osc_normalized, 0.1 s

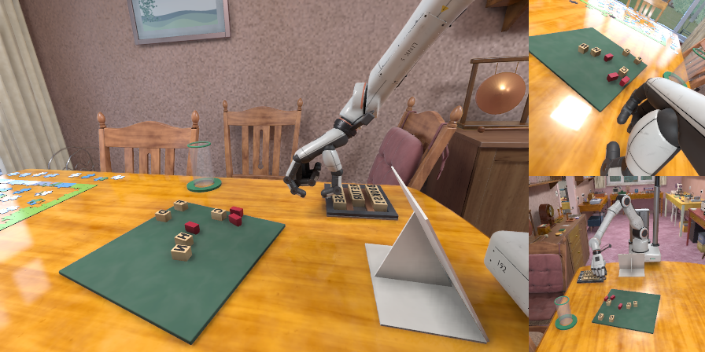R 499 -293 69, -3 21 -98, 100 4 -2, 21, tips 24 36 155, 24 96 157, 9 62 105, -14 57 93, -30 56 83. Base. Camera 471 361 376, 23 -91 -35, -97 -23 -4

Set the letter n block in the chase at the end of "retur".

[0.142, 0.114, 0.000, -0.014, 0.000, -0.006, 0.68, 0.000, 0.000, 0.000, 0.000, 0.000, 0.000, 0.000, 0.000, 0.000, 0.000, 0.000, 0.000, 0.000, 0.000, 0.000, 0.000, 0.000, 0.000]
